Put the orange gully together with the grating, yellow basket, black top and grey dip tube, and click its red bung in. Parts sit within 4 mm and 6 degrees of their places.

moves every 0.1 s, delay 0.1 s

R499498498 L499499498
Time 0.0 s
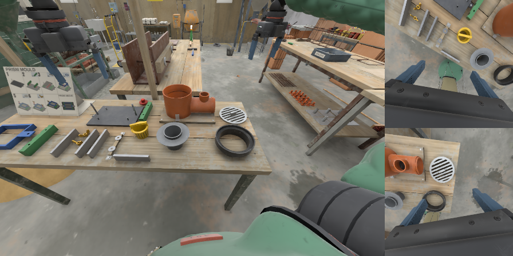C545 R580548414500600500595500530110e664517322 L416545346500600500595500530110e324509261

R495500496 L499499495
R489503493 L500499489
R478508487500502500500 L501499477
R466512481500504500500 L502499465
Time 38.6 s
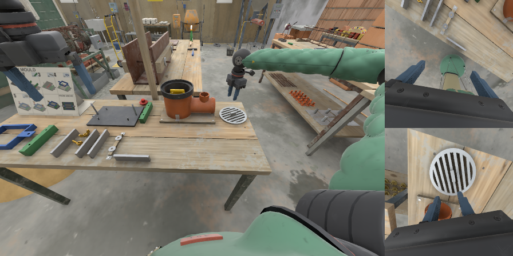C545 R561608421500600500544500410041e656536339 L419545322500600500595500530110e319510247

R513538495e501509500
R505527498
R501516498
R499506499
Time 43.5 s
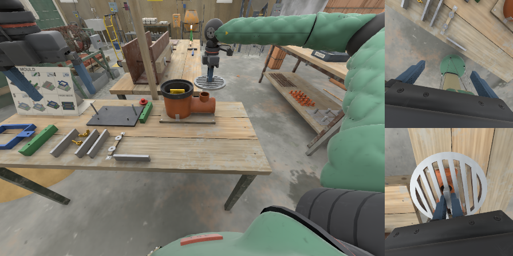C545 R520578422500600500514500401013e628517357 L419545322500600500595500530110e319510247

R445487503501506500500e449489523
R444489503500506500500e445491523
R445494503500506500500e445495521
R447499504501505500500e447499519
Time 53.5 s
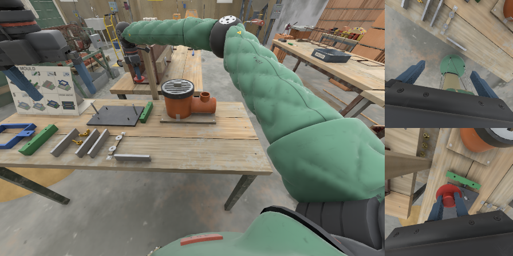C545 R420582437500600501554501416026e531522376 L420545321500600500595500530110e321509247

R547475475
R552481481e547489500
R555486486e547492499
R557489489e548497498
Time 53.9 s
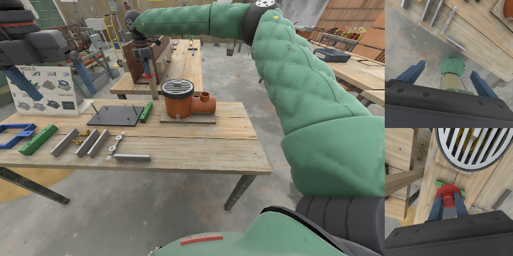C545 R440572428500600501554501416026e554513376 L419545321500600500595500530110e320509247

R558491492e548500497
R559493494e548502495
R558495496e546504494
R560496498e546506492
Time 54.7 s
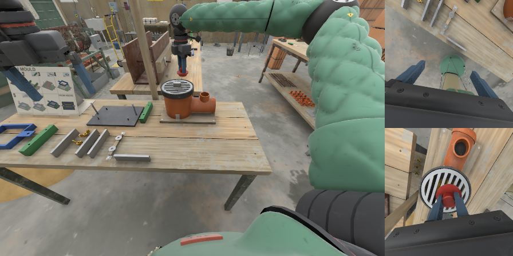C545 R489568425500600501554501416026e600511369 L419545321500600500595500530110e320510247

R557503498e539511486
R553512499e535513487
R546521499e530517489
R529530499e517518496
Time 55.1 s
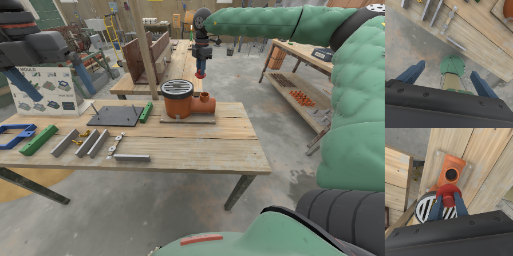C545 R512572425500600500554500416026e621515361 L419545322500600500595500530110e319510247

R514534499e505517502
R503525499
R500512499
R500503499
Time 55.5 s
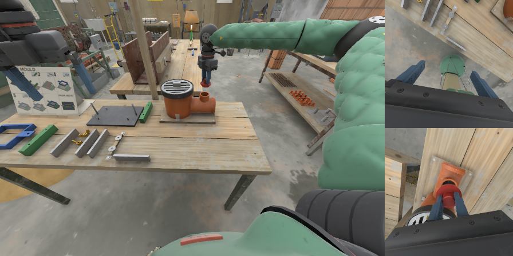C545 R518584425500600500554500416026e627521359 L419545322500600500595500530110e319510247

R500499498
hold
hold
hold
hold
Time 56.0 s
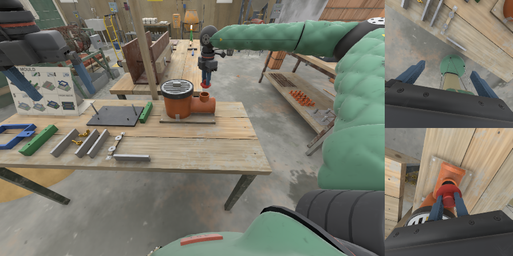C545 R518585425500600500554500416026e627522360 L419545322500600500595500530110e319510247

R499498499
R498498499
hold
hold
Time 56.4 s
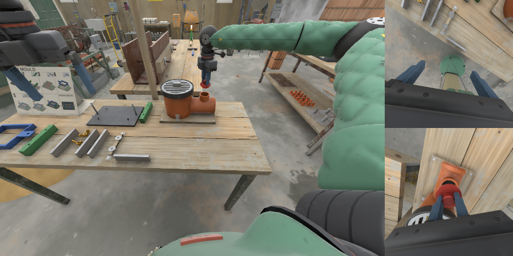C545 R518585425500600500554500416026e627522360 L419545322500600500595500530110e319510247

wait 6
R500501499
R501505499
R501513499
R500519499
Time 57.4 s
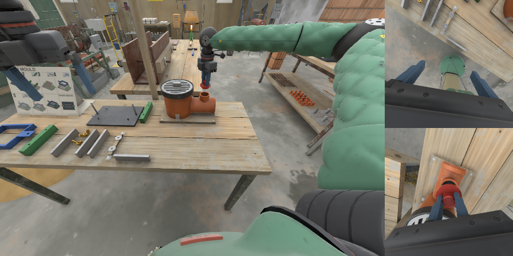C545 R518587425500600500554500416026e627522360 L419545322500600500595500530110e319510247

R500523498
R501522498e494508506 L500499499
R501518499
R500515499
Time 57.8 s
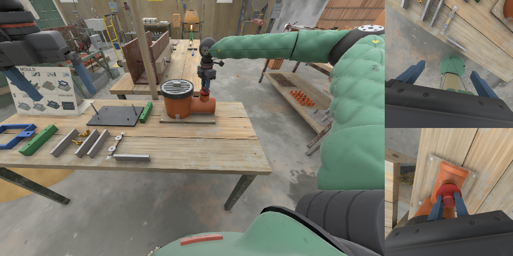C545 R518597425500600500554500416026e627526361 L419545322500600500595500530110e319510247

R500514499
R500514499
R500518499
R500522499
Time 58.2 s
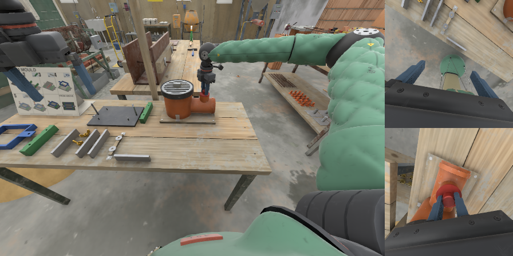C545 R518601426500600500554500416026e627528362 L419545322500600500595500530110e319510248

R501523499
hold
hold
hold
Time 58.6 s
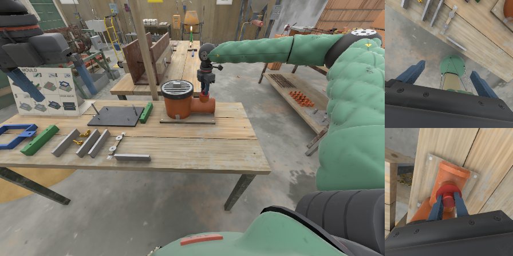C545 R518601427500600500554500416026e626529364 L418546323500600500595500530110e319510249

R501516499
R501508499
R501501499
R500494499
R500493499e495495502
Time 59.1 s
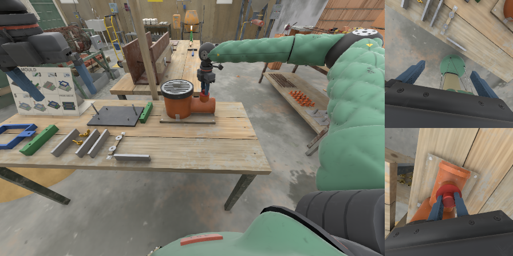C545 R518600426500600500554500416026e626528362 L418546323500600500595500530110e319510248

Re496497502
hold
hold
R500493499500500500518
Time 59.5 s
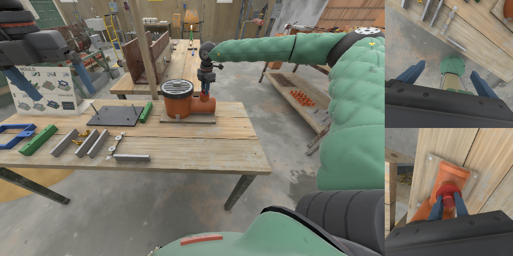C545 R518600425500600500554500416026e627527361 L419545322500600500595500530110e319510247

hold
hold
hold
R500499499
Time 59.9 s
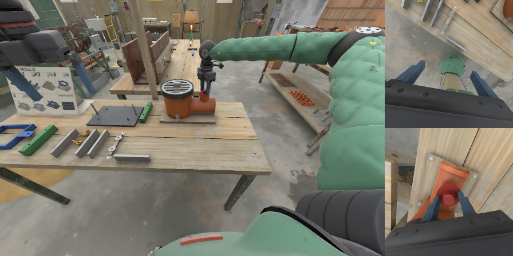C545 R518599425500600500554500416044e627527361 L419545322500600500595500530110e319510247

R500494499
R500486499
R500473499
R500463497e496487499
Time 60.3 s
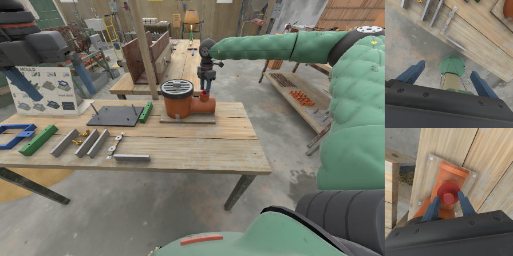C545 R518596425500600500554500416044e627526361 L419545322500600500595500530110e319510247

R500455494e495482498
R499453489500500500540
R498460478500500500540
R498469468500500500540
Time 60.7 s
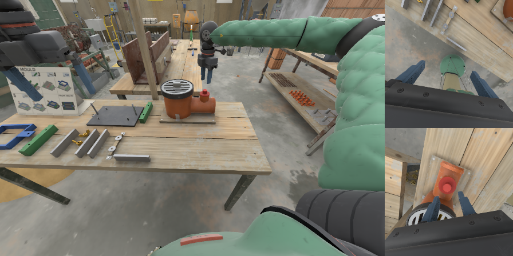C545 R518579423500600500554500416044e628519359 L419545322500600500595500530110e319510247

R499480467500500500540
R498488471500500500540
R499495480500500500524e499496499
R499498488
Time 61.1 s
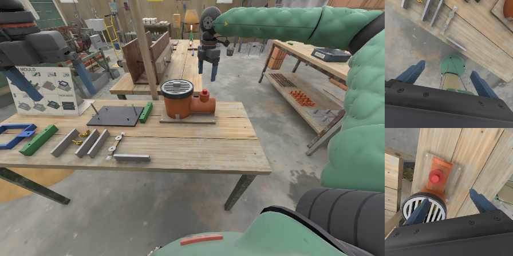C545 R517570410500600501554501416107e631516355 L419545322500600500595500530110e319510247

hold
hold
hold
hold
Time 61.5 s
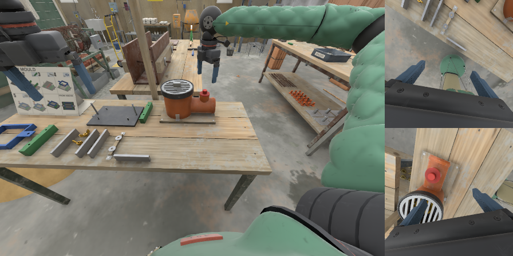C545 R517569408500600500554500416110e632515354 L419545322500600500595500530110e319510247

hold
hold
hold
hold
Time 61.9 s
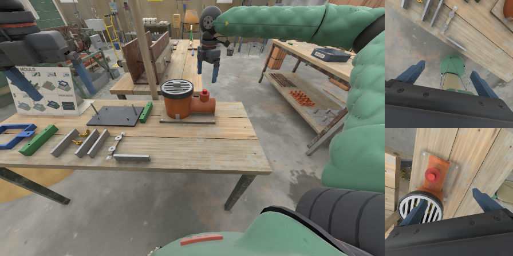C545 R517569408500600500554500416110e632515354 L419545322500600500595500530110e319510247

hold
hold
hold
hold
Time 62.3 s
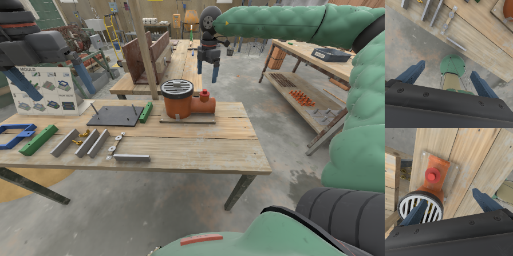C545 R517569408500600500554500416110e632515354 L419545322500600500595500530110e319510247

done
